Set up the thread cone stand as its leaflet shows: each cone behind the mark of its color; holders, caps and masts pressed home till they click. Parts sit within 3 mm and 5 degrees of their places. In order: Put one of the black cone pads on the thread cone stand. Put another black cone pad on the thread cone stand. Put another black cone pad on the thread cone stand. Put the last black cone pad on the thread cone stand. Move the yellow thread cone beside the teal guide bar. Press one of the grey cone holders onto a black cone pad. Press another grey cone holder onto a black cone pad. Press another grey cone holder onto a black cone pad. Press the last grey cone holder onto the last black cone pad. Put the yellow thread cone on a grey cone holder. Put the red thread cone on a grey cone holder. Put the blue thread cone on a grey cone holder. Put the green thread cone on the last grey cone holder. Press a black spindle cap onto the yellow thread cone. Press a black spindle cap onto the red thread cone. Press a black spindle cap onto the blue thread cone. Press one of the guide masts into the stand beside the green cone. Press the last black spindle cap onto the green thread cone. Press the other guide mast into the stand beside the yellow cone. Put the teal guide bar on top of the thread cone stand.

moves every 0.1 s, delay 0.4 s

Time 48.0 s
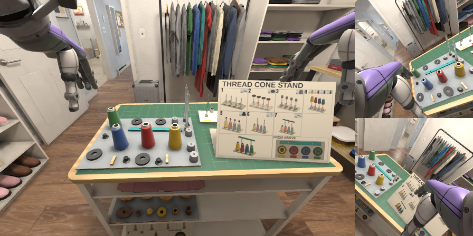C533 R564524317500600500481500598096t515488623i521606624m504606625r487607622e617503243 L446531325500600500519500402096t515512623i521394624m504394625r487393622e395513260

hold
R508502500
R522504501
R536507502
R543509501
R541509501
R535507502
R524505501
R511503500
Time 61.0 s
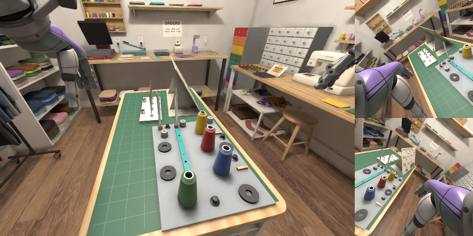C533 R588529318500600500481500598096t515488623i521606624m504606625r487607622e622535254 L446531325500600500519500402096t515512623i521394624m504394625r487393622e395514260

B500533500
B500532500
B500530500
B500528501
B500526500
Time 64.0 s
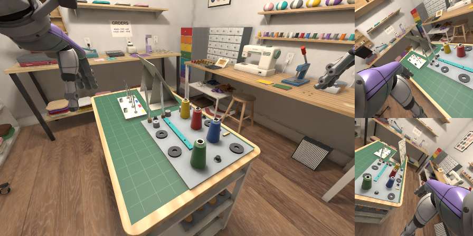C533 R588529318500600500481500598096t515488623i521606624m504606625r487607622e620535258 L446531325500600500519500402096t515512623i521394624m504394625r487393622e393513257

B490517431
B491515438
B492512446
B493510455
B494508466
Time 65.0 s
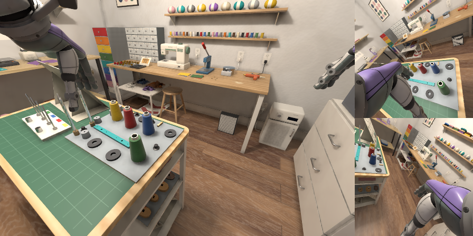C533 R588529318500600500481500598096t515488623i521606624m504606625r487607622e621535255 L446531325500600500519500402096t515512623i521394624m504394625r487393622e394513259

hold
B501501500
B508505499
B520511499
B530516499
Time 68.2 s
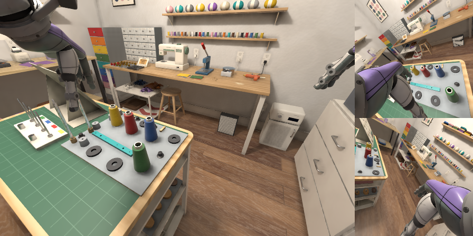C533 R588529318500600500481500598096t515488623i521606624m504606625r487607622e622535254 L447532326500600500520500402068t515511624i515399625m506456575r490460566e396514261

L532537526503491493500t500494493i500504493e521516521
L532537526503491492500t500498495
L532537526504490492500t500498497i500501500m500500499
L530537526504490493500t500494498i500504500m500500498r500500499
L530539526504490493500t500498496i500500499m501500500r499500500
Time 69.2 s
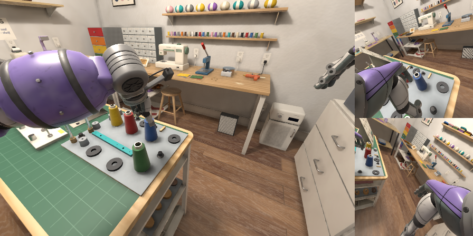C533 R588529318500600500481500598096t515488623i521606624m504606625r487607622e622535253 L479568352522597512548500412034t516487613i515420613m506456574r490460565e419533282

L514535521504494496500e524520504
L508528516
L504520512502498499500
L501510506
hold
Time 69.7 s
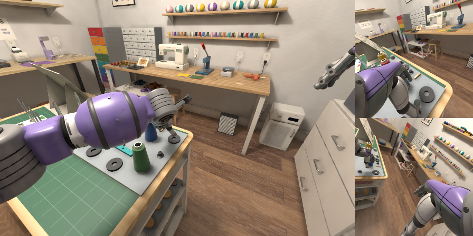C533 R588529318500600500481500598096t515488623i521606624m504606625r487607622e622535254 L491590365529593522560500420035t516488611i516419613m506456574r490460566e434546287

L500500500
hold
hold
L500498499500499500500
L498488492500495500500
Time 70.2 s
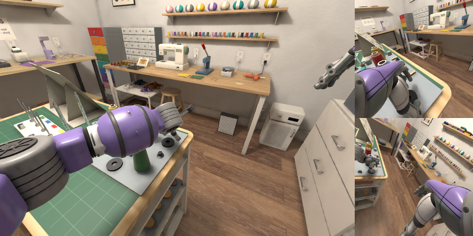C533 R588529318500600500481500598096t515488623i521606624m504606625r487607622e622535254 L493597369530592525562501422036t516488611i516419613m507456574r490460566e438549287

L496477485500490500500
L495470480500486500500
L495468478500482500500e500483502
L494469478499481500500
L494472480499481500500
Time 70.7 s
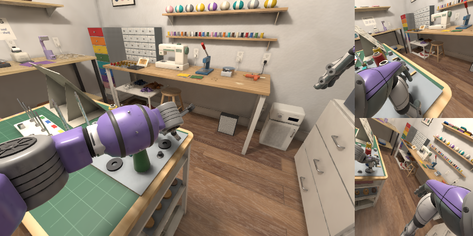C533 R588529318500600500481500598096t515488623i521606624m504606625r487607622e622535253 L493595368529592526565501424036t516488611i516419613m507456574r490460566e437548287

L494476482499483500500
L495481484499485501500
L495489488499489501500e504491501
L495498492500491500500e502492501
L495507498500491500500e504495501
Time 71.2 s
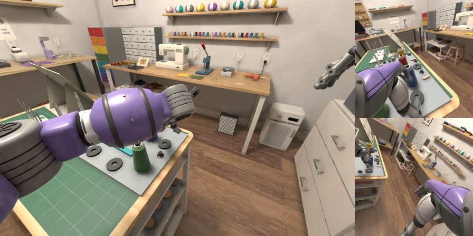C533 R588529318500600500481500598096t515488623i521606624m504606625r487607622e622535254 L489579358521592534585501447036t516488611i516419613m507456574r490460566e437541288

L497516502499490500500e511502502
L499524507499487500500e519510502
L499531511500483500500e527516502
L500534513500483501500e533516501
L501533514500485500500
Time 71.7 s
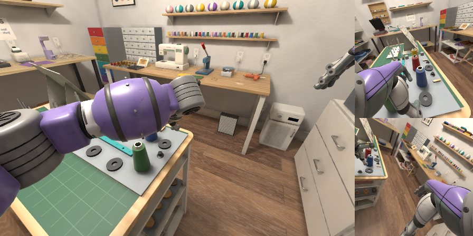C533 R588529318500600500481500598096t515488623i521606624m504606625r487607622e622535253 L486576353512592537594501467036t516488611i516419613m507456574r490460566e441538289

L501529512501490500500
L500522509501494500500
L500512505
hold
hold
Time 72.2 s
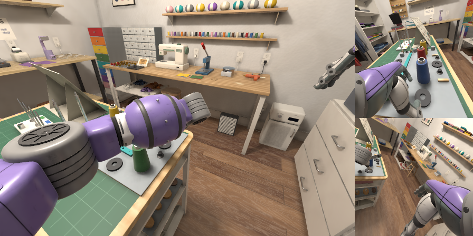C533 R588529318500600500481500598096t515488623i521606624m504606625r487607622e622535254 L486591358502592538600501492036t516488611i516419613m507456574r490460566e454544289

hold
hold
L499507505
L498514508
L498518507
L499518505
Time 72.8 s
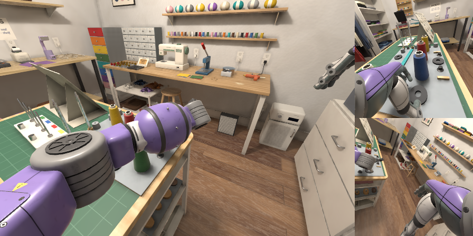C533 R588529318500600500481500598096t515488623i521606624m504606625r487607622e622535254 L486597361500592539600501497036t516488611i516419613m507456574r490460566e459547288

L500516502
L500512500
L499506500
Lt499500501i499500500
Lt500494496i500505495
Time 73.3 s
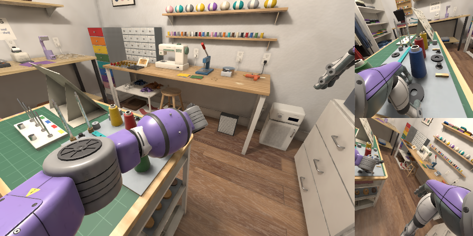C533 R588529318500600500481500598096t515488623i521606624m504606625r487607622e622535254 L485603364500592539600501497036t516488611i516419613m507456574r490460566e463550287

Lt501489495i501511495
Lt500495499i500500501
L500502500t498499502i500502502m500500499r500500498
Lt498497502i500505502m500500497r500500497
Lt499495501i501507500
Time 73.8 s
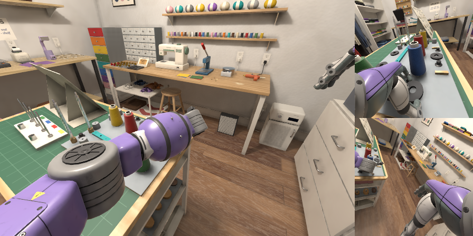C533 R588529318500600500481500598096t515488623i521606624m504606625r487607622e621535254 L485606364501592539600501497032t517485609i515420610m507456574r490460566e463552287

Lt499494500i501507498m500500497r500500497
Lt499494499i501507498m500500497r500500497
Lm500500497
Lm500500497r500500497
hold
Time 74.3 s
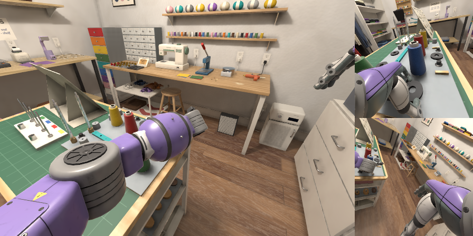C533 R588529318500600500481500598096t515488623i521606624m504606625r487607622e622535254 L485606364500592540600501497032t516485609i516421611m507456570r490460562e464552287

L499499498m500500497r500499497
L499491496
L497478494m500500497r500499498
L495467491e479482505
L491460487
L488455484t501493499m500499499r500499499
L486452483e470470502
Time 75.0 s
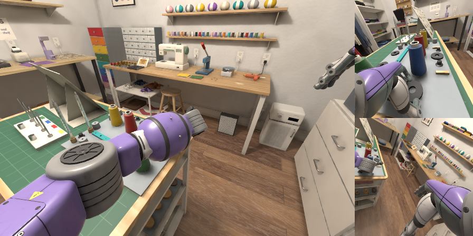C533 R588529318500600500481500598096t515488623i521606624m504606625r487607622e622535254 L485603363500592539600501497032t515485609i515421610m507456565r490459558e460550288

L485450482e471464500
L484452481e474461498
L482452480e473455494
L480455478e474450489
L478456475e475447485
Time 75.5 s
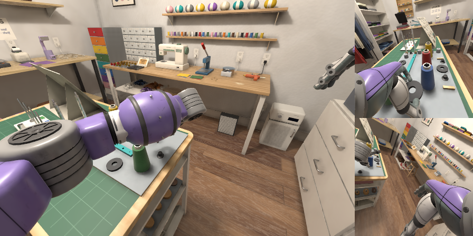C533 R588529318500600500481500598096t515488623i521606624m504606625r487607622e622535254 L480583356500592540600501497032t515485609i515421610m507455563r490458556e448540289

L477459473e475448480
L476462472e476449475
L477467474e480456474
L479472477e481467476
L486483485
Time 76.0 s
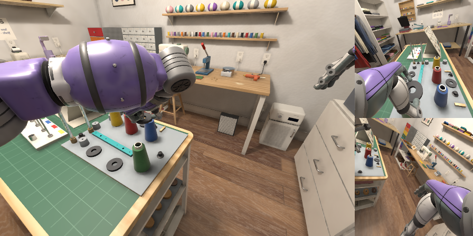C533 R588529318500600500481500598096t515488623i521606624m504606625r487607622e621536254 L470559345500592540600501497032t515485609i515421610m507455563r490457556e433517285

L494492493
L499499499
hold
Lt502493499r500499500
B500501499
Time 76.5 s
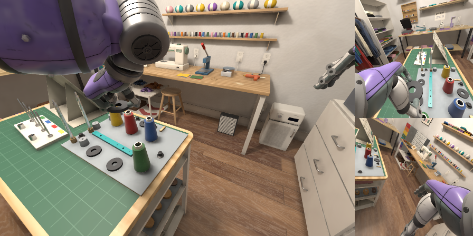C533 R588529318500600500481500598096t515488623i521606624m504606625r487607622e622535254 L459543332500592540600501497032t515485609i515421610m507455563r490457556e422497273

B499503497
B498506493
B497510489
B496514485
B495518481
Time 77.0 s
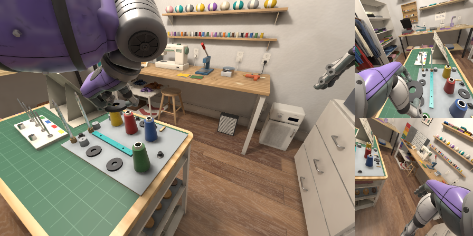C533 R588529318500600500481500598096t515488623i521606624m504606625r487607622e621535254 L459543332500592539600501497032t517485609i515421610m507455563r490457556e422497273

B495521477
B494524474
B493526471
B493529469
B492532466
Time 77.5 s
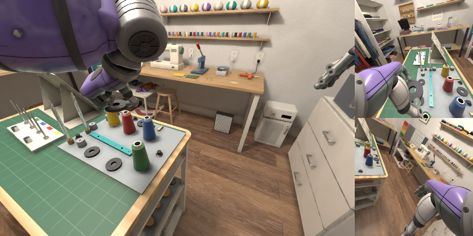C533 R588529318500600500481500598096t515488623i521606624m504606625r487607622e621535252 L459543332500592539600501497032t517485609i515421610m507455563r490456556e422497274

B492534464
B491536461
B491537459
B491538458
B491539458
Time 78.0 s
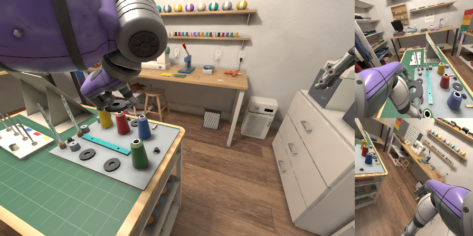C533 R588529318500600500481500598096t515488623i521606624m504606625r487607622e620535251 L459543332500592539600501497032t517485609i515421610m507455563r490456556e421497274

B490541456
B490540457
B490540457
B491540457
B491539458
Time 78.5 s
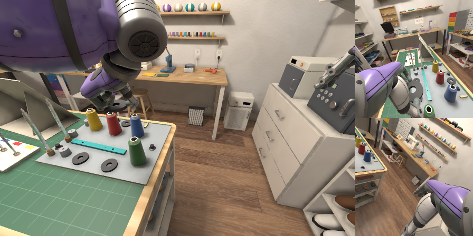C533 R588529318500600500481500598096t515488623i521606624m504606625r487607622e621535254 L459543332500592539600501497032t517485609i515421610m507455563r490456556e422497273

B491538458
B491537459
B491536462
B492533465
B492531466
